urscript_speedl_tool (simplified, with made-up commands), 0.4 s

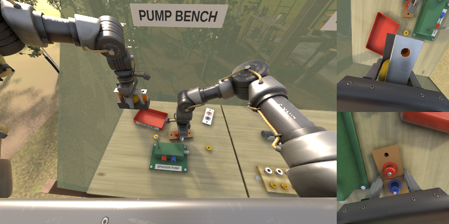R 78 633 349, 1 100 0, -11 0 99, 56. L -171 392 399, 0 100 0, -9 0 -100, 56. Base. Head 0 50. Camera 649, 0 77 64, 100 0 0

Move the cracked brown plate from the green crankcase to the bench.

right: speedl(in_tool([0.001, -0.001, 0.002, 0.01, 0.00, 0.00]), a=5)
right: rq_move(84)
left: speedl(in_tool([0.000, 0.000, 0.000, 0.00, 0.00, 0.00]), a=5)
left: rq_move(149)
set_base([0.000, 0.000, 0.000])
set_head([0.00, 0.00])
